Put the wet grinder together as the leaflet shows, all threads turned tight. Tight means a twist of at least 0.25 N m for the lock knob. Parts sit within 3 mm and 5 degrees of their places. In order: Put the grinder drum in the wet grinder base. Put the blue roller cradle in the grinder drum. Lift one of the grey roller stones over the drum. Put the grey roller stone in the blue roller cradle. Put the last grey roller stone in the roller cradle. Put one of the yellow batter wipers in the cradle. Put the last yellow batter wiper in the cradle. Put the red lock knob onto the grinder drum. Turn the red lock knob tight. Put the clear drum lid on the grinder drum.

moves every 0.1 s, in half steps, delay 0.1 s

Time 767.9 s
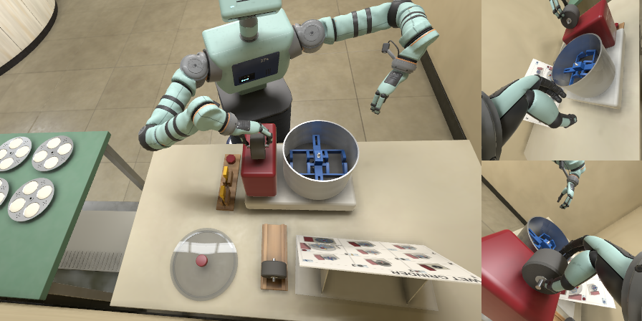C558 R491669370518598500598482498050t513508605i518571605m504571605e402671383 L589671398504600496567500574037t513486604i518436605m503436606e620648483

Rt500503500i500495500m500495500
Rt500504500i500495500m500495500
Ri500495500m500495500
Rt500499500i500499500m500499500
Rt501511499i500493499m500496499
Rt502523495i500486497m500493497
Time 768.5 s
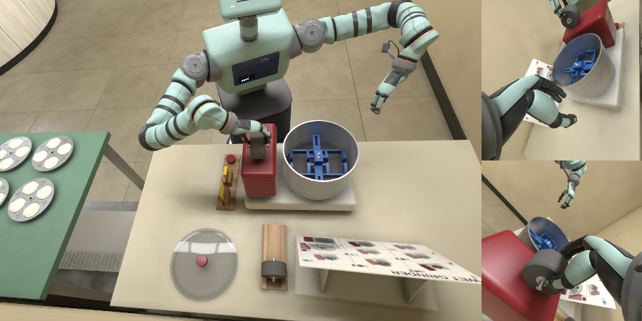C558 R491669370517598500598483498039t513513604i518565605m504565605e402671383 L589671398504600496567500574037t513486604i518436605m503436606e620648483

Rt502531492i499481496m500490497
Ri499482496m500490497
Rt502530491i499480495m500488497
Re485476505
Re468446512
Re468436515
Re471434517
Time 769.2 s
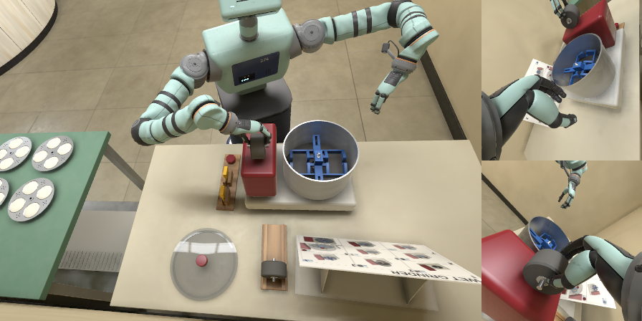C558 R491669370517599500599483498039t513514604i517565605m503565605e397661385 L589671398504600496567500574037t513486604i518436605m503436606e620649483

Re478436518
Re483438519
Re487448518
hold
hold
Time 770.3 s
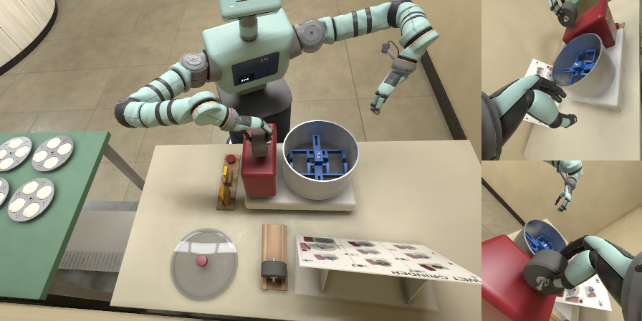C558 R495662370522598500598478497039t513513604i517564605m503564605e397645387 L589671398504600496567500574037t513486604i518436605m503436606e620648483

R604502512499504489500e576502463
R607510512499504501500e597492463
R596528513499504513500e602492470
R579548511499504516500e591498479
R543572509499502510500e553520486
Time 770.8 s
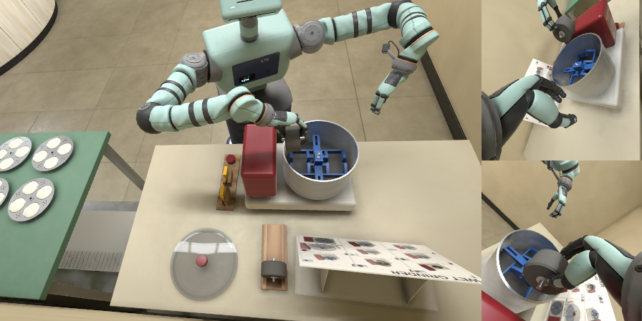C558 R525670373519598499598481494039t513513604i517564605m503564605e421644379 L589671398504600496567500574037t513486604i518436605m503436606e620648483

R510588506e515542489
R496578502
R494556500
R497526503
hold
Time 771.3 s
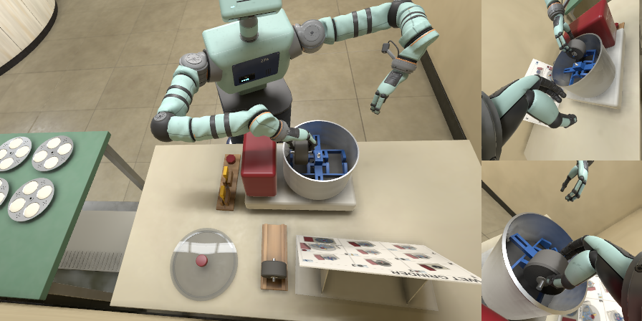C558 R526689373518598499598482493039t513513604i517564605m503564605e422653377 L589671398504600496567500574037t513486604i518436605m503436606e620648484

hold
hold
hold
hold
hold
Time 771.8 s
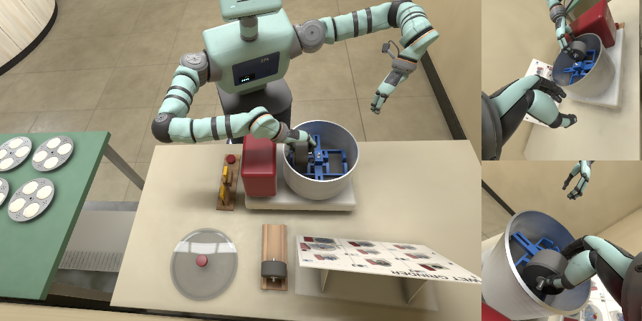C558 R526689373518598499598482493039t513513604i517564605m503564605e422653377 L589671398504600496567500574037t513486604i518436605m503436606e620648484

R496492502
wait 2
R496504504500500503500
R498516506500500506500
R499522504
R497524503
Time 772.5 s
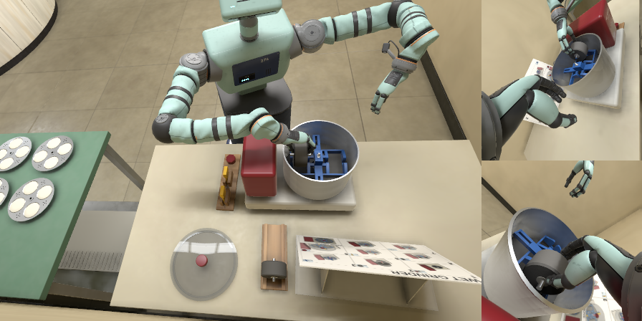C558 R526692374515599499599485493039t513513604i517564605m503564605e423654377 L589671398504600496567500574037t513486604i518436605m503436606e620648484

R496528502 L497496503
R496532502500498500500
R496530502500496500500
R497526500499496499500
R497520500
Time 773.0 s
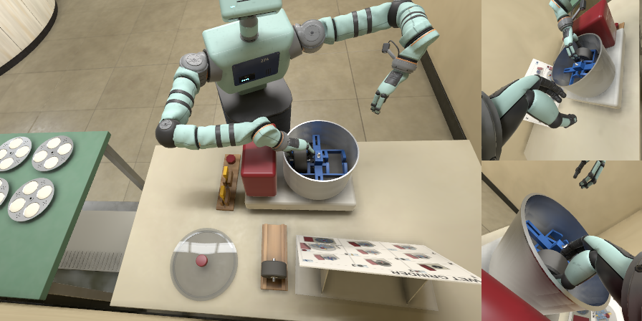C558 R526702373515599500599485495039t513513604i517564605m503564605e423660377 L589671398504600496567500574037t513486604i518436605m503436606e620648484

R497512500
R497504503
hold
hold
Rt501530491
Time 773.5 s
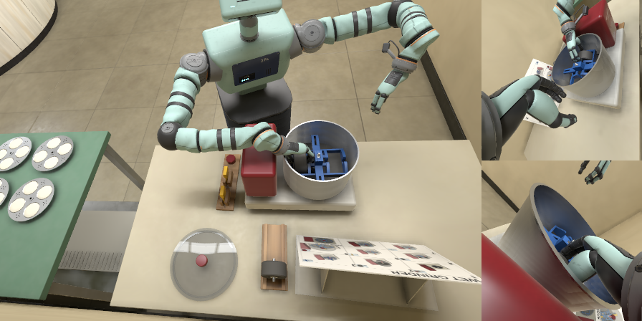C558 R526706373516599499599484496039t513513604i517564605m503564605e423662377 L589671398504600496567500574037t513486604i518436605m503436606e620648484

R496498502t500523494i500485497m500492498
Rt500508499i500495499m500497499
R497496503t501499500i500501500m500501500
R499494501t501499500i500501500m500501500
R497490500t501498500i500501500m500501500
R497470503t500498500i500502500m500502500
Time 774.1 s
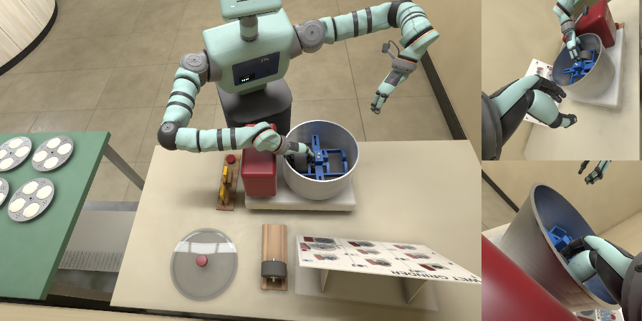C558 R526705373516599499599484496043t513511604i517566605m503566605e423662377 L589671398504600496567500574037t513486604i518436605m503436606e620648483

R497450503t500494500i500506500m500506500
R497438503t500496500m500505500
R497432503t500498500i500502500m500502500
R499442501t500501500
R497460500
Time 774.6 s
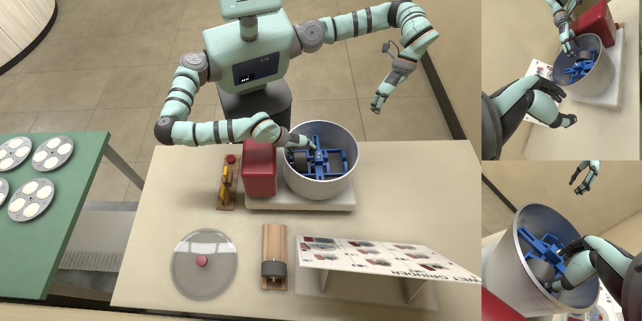C558 R526690373516599499599484496052t513507604i517571605m503571605e423653377 L589671398504600496567500574037t513486604i518436605m503436606e620648484

R497478500
Rt500501500
hold
hold
R496466499503508500500t500494500i500506500m500506500
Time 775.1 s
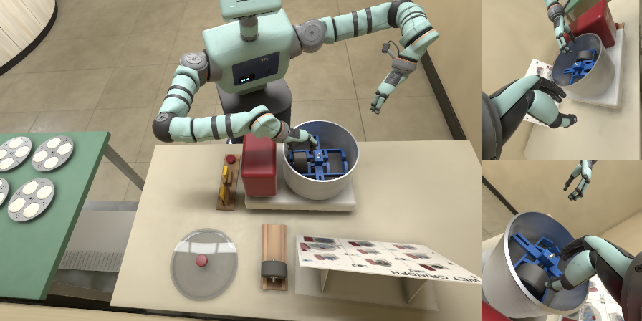C558 R526687373516599500599484495050t513508604i517571605m503571605e423652377 L589671398504600496567500574037t513486604i518436605m503436606e620648483

R494434492506520500500i500507500m500507500
R487430478506528500500t500494500
R482440463507532498500
R476462446508534497500e484472509
R471484434507534495500
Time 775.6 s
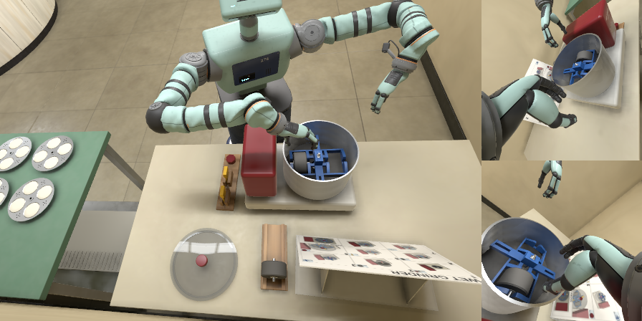C558 R523673365517599502594484469063t513501605i517577605m503577605e421641380 L589671398504600496567500574037t513486604i518436605m503436606e620648483

R467504423505534497500
R465518416505534497500
R464522414507534495500
R465524416507534495500
R465524416504536496500
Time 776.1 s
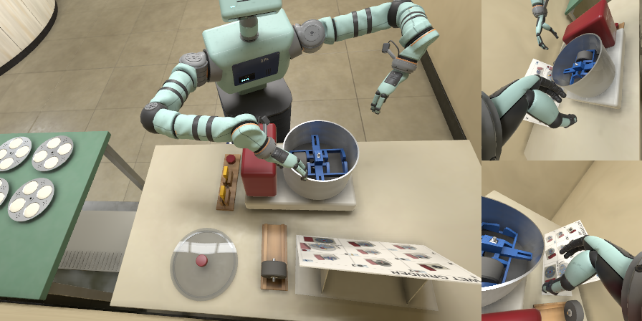C558 R513678339522598503576485437064t513501605i517577605m503577605e417644380 L589671398504600496567500574037t513486604i518436605m503436606e620648484

R465526416502536494500
R465526416504534493500
R464526417504534493500
R466528418502534494500
R466530421502536494500
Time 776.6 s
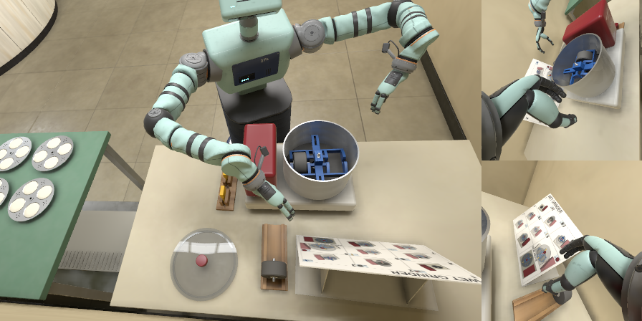C558 R505685317528596499553484417064t513501605i517577605m503577605e419649378 L589671398504600496567500574037t513486604i518436605m503436606e620648484

R469532424502536491500
R469534427501534493500e531520493
R471538431501534493500
R474540436500536492500
R475546443498536493500
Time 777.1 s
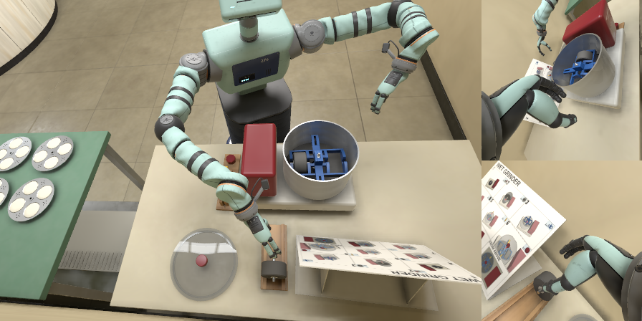C558 R497697294534594491518484403064t513501605i517577605m503577605e426655377 L589671398504600496567500574037t513486604i518436605m503436606e620648484

R480552453498534493500
R484558467500534492500
R489560479498534493500
R495552490498526496500
R500542500498518496500
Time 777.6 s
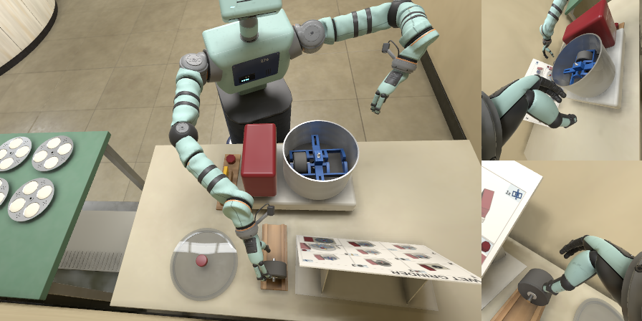C558 R494712287536592482489484402064t513501605i517577605m503577605e434664376 L589671398504600496567500574037t513486604i518436605m503436606e620648484

R499522504
hold
hold
R499498504
R499502504t500503500i500497500m501497500
R499518504t500505500i500495500m501495500
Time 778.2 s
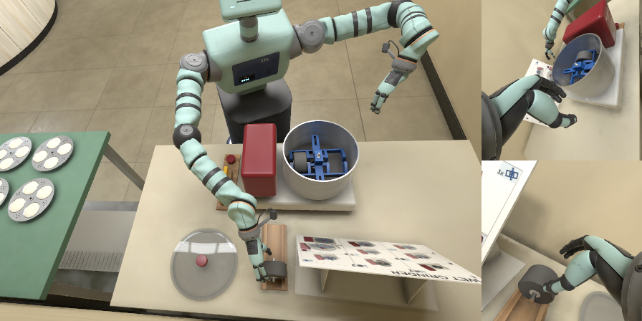C558 R494715287536591480487484402064t513501605i517577605m503577605e435665376 L589671398504600496567500574037t513486604i518436605m503436606e620648484

R500536503m500495500
R500542503t500505500i500495500m500495500
R499540504t500504500i500495500m500495500e523524504
R499530504t500504500i500495500m500495500e521518503
R497518503t500504500i500495500m500495500
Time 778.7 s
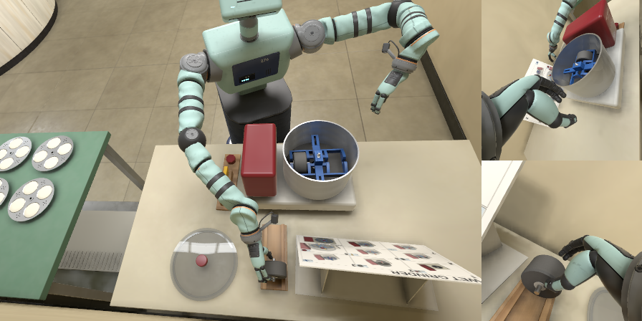C558 R495725286536591480487484402049t513508605i517570605m504570605e439671377 L589671398504600496567500574037t513486604i518436605m503436606e620648484

Rt500504500i500495500m500495500
Rt500504500i500495500m500495500
R498496506t500499500i500495500m500495500
Rt500505500i500497500m500498500
Rt501517497i500490498m500495498
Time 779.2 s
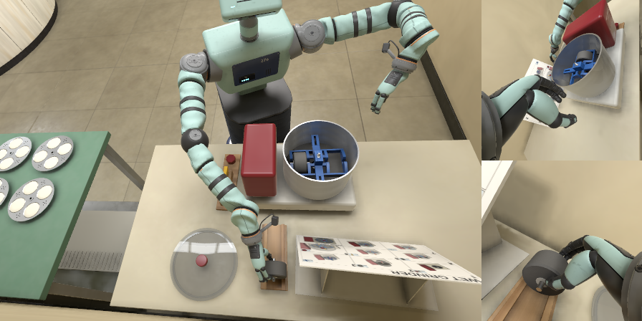C558 R495727286536591480487484402040t513512604i517564605m504564605e439672377 L589671398504600496567500574037t513486604i518436605m503436606e620648484

Rt502528494i500484496m500492497
Rt502530492i500481495m500490497
Rt503531492i500479495m500488497
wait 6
R499496507
hold
hold
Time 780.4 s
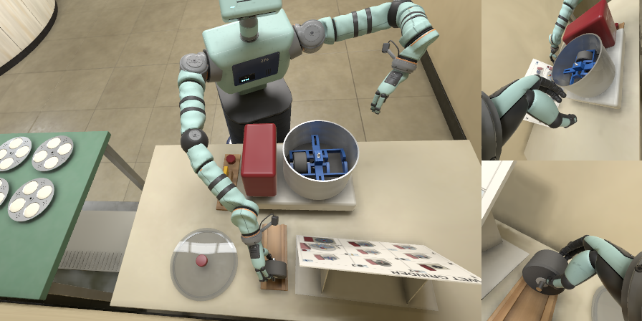C558 R494727287536591480487484402039t513512605i518563606m503564605e439672377 L589671398504600496567500574037t513486604i518436605m503436606e620648484

R500462506499494501500
R499426507500488503500
R496396510499480504500
R498380520500472506500
R499380534499468507500
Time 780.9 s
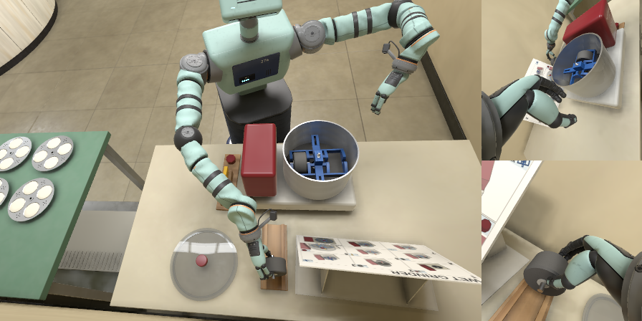C558 R495712288535592484499484401039t512512605i518562606m503563605e432662376 L589671398504600496567500574037t513486604i518436605m503436606e620648484

R503388548499466507500e462446504
R506400562499466507500t505532491e458450508
R509410575498466506500e455456511
R511422587498466506500e457462512
R515430594498468506500e460466515
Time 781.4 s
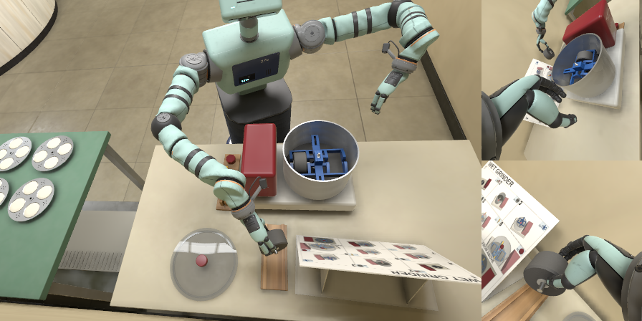C558 R497687304531595493531483406039t512512605i518562606m503563605e418648379 L589671398504600496567500574037t513486604i518436605m503436606e620648484

R522438595498468506500e472470513
R528442595499466507500e486474509
R538442593498466506500e499472507
R546446589495466506500
R556452587495466506500
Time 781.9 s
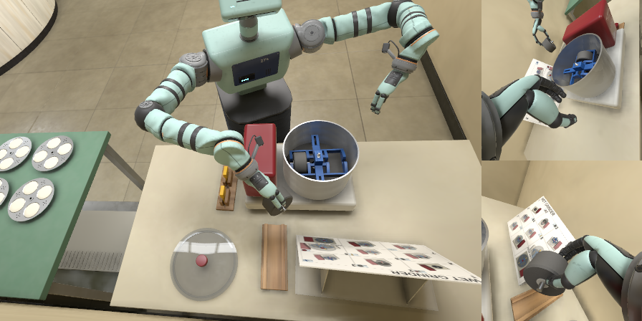C558 R507672331526597498562482423039t513511605i518562606m503563605e414640382 L589671398504600496567500574037t513486604i518436605m503436606e620648484

R563456586496466504500
R570460581496466504500
R575466575495468506500
R583470569495468503500
R584474565495468503500
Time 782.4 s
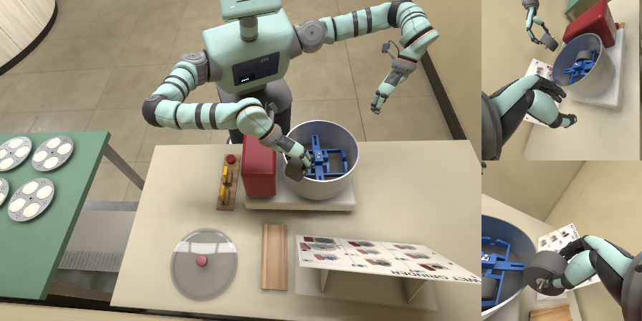C558 R525664350520598500582483445039t513511605i518562606m503563605e427636380 L589671398504600496567500574037t513486604i518436605m503436606e620648484

R586476563493470502500
R587480562493470502500
R584488559493468502500e584506508
R577502555492468500500e578516508
R558534543492466500500e557538502
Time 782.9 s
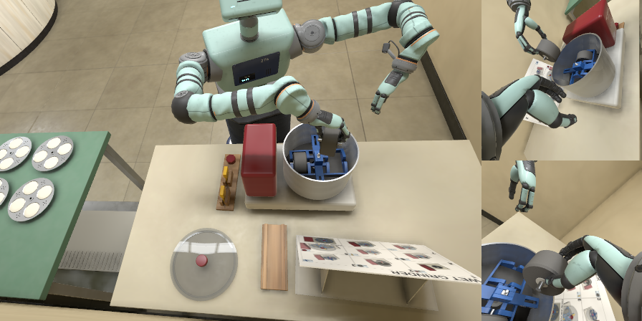C558 R550661367517599500595484473038t514511605i518562606m503563605e450637382 L589671398504600496567500574037t513486604i518436605m503436606e620648484

R536566526493468499500e538558494
R515586510494480498500e515564489
R499594504497490497500e501562487
R495576503e497548492
R495552503500500500500
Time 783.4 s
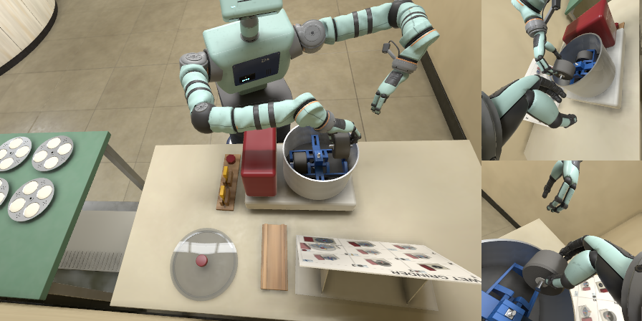C558 R557684372518598499598482494038t514511605i518562606m503563605e453652379 L589671398504600496567500574037t513486604i518436605m503436606e620648483

R496522504
R496502504
hold
hold
hold
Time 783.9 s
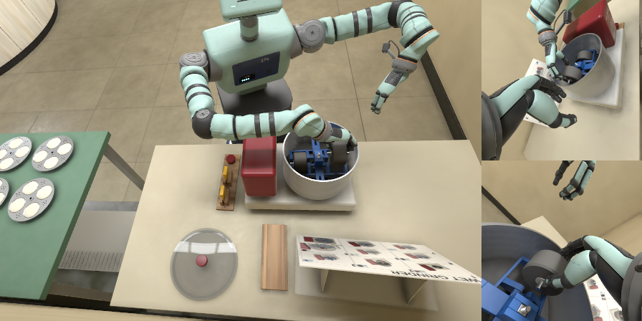C558 R557689372517598499598483493038t514511605i518562606m503563605e453654379 L589671398504600496567500574037t513486604i518436605m503436606e620648484

hold
R496492502
R494492500t501532490i498481494m501490497
hold
hold
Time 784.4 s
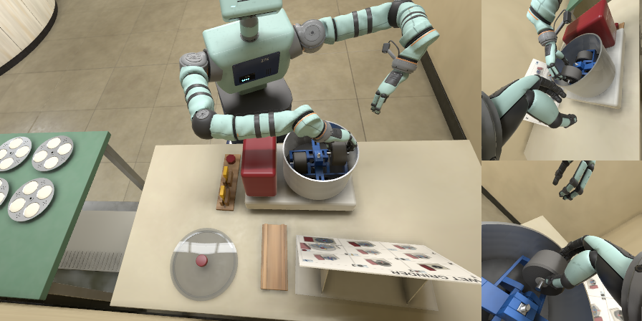C558 R557689371517598499598483493038t514512605i517562605m504563605e453654379 L589671398504600496567500574037t513486604i518436605m503436606e620648484

hold
R500502506500494503500
R502512507500490506500
R500520506
R497524503499498501500
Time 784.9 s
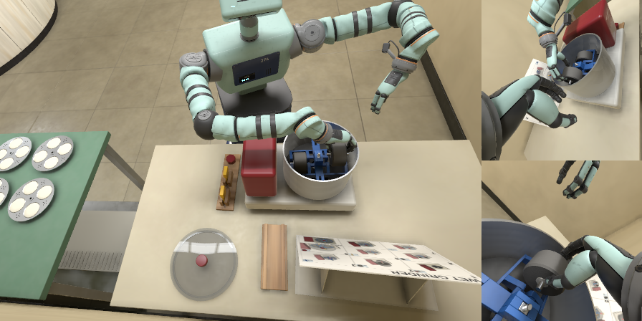C558 R557693372515599500599485498038t513512604i516562605m504563605e455656379 L589671398504600496567500574037t513486604i518436605m503436606e620648484

R496528504
R497530503
R496530502500502500500
R497526500
R497518500500502500500
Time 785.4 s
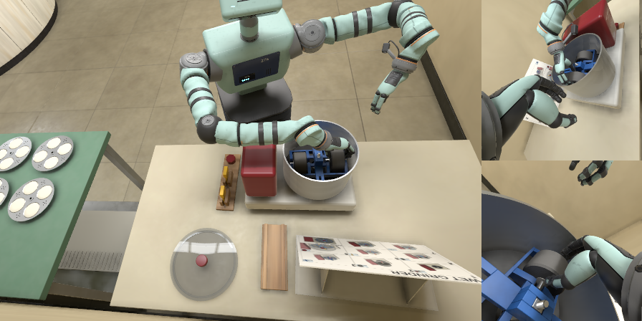C558 R557702372514599500599486497038t513512604i516562605m504563605e455662379 L589671398504600496567500574037t513486604i518436605m503436606e620648484

R496512502
R496504502
Rt501531491
hold
hold
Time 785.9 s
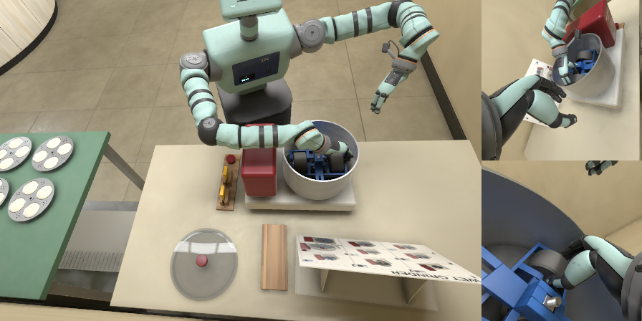C558 R557706372514599500599486497038t513512604i516563605m504563605e455663379 L589671398504600496567500574037t513486604i518436605m503436606e620648484

R496498502t500517497i500490498m500495499
R496496502t501500500i500500501m500499500
R496494502t500499500i500501500m500501500
R495490503t500498500i500501500m500501500
R495472503t500498500i500501500m500502500
R496450502t500498500i500502500m500502500
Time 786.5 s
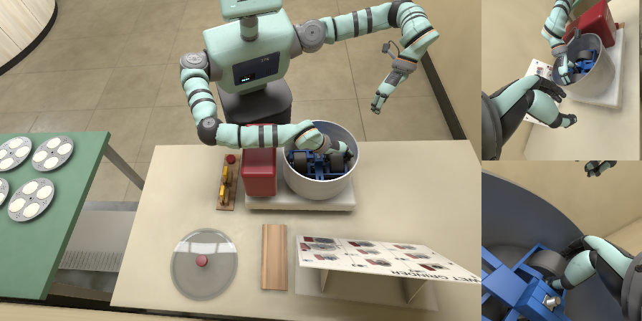C558 R557703372514599500599486497044t513509604i517566606m504566606e455662379 L589671398504600496567500574037t513486604i518436605m503436606e620648483

R496436502t500496500i500506500m500506500
R497432503t499498500i501505500m500504500e506460502
R497442503t499500500i501503500
R499458501
R499478501
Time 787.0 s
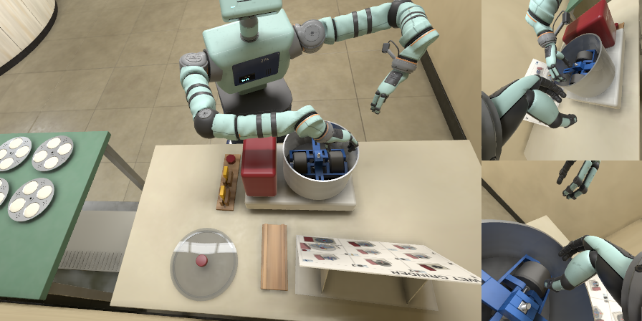C558 R557688372514599499599486497050t513507605i517570606m504570606e455653380 L589671398504600496567500574037t513486604i518436605m503436606e620649483

R496490502t500501500
hold
hold
R492466500499500501500t500503500i500499500m500497500
R479438500496502502500t500505500i500497500m500494500
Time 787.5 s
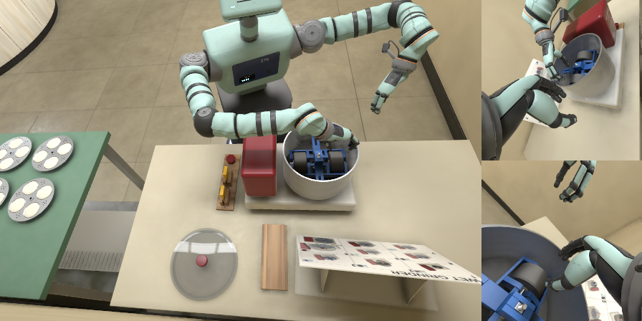C558 R556685371514599499599486497049t513508605i518570606m504570606e455651380 L589671398504600496567500574037t513486604i518436605m503436606e620649483

R445448496497502503500t500505500i500496500
R413468489t500505500i500496500
R397486486500500503500t500502500i500499500
R393496485499502504500t500509499i500494499m500496499
R393498485498502506500t500502499i500497499m500499499e408496501
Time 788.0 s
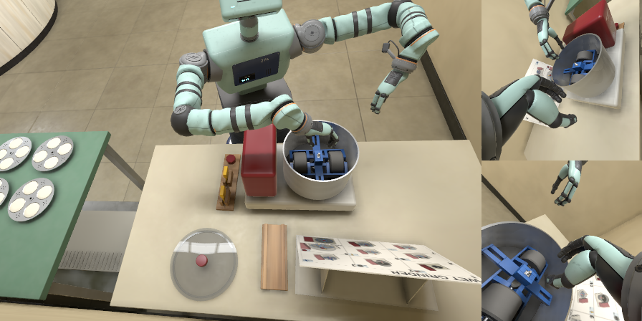C558 R531677368511599496599489495034t513517604i517564605m504563605e434647377 L589671398504600496567500574037t513486604i518436605m503436606e620649483

R394498486t500499500i500499500m500501500e408498507
R394498486499500504500e409502512
R393498485496500504500
R393498485496500504500t500499500
R392498486496500504500
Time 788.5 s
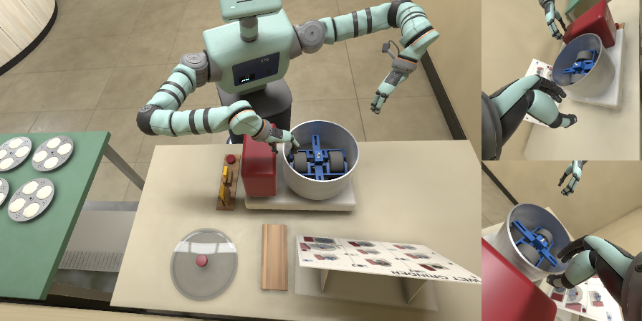C558 R506677364509599493599491495037t513514604i517565606m504564606e408646382 L589671398504600496567500574037t513486604i518436605m503436606e620649483

R392498486495502506500
R394500486495502506500
R394500486495500506500
R394498486493500505500
R394500486493502505500
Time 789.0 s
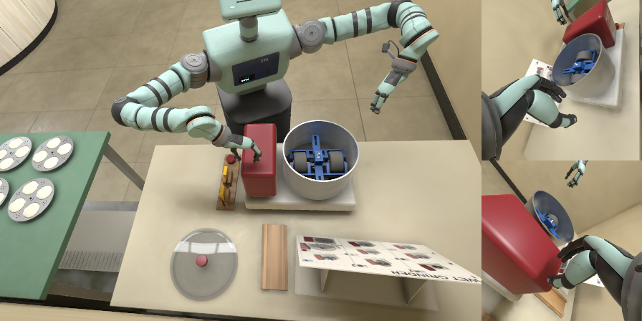C558 R476677359505599486600494494038t513514604i517565606m504564606e385646395 L589671398504600496567500574037t513486604i518436605m503436606e620649483

R394504486493502505500e440490562
R404524487492502506500e452488557
R420550490492502506500e460502548
R452576494493502505500e476512527
R479594497493502505500
